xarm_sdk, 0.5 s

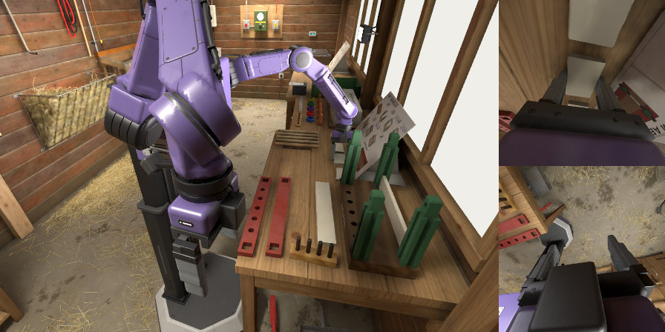R 366 -459 328, 0 0 -100, 0 -100 0, 94. L 534 460 18, 4 -25 -97, 99 13 1, 55. Base. Camera 505 -680 638, -30 80 -53, 94 34 -2
right.set_servo_cartesian([366.2, -459.5, 327.6, 180.0, -0.1, 0.0])
right.set_gripper_position(850)
left.set_servo_cartesian([534.2, 460.1, 17.9, 179.7, 14.9, 97.6])
left.set_gripper_position(498)
base.move(0.0, 0.0, 0.0)

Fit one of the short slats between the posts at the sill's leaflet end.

right.set_servo_cartesian([366.5, -459.4, 327.5, 180.0, -0.1, 0.1])
left.set_servo_cartesian([534.4, 460.2, 58.9, 179.6, 14.9, 97.6])
left.set_gripper_position(407)
